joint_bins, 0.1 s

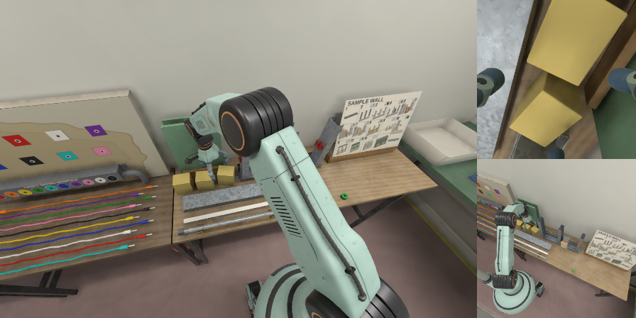R joints -23 45 80 -9 55 38, 531 208 127, -4 -11 -99, 99 -16 -2, 101, tips 0 -58 146, 50 29 146, -51 29 146. Torso joints 311. Base. Head -12 50. Camera 45 194 759, 63 -13 -77, -21 -98 0

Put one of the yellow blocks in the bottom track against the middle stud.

124 131 123 127 129 128 182 128 128 128 128 128 128 128 128 128 128 128 128 128 128 128
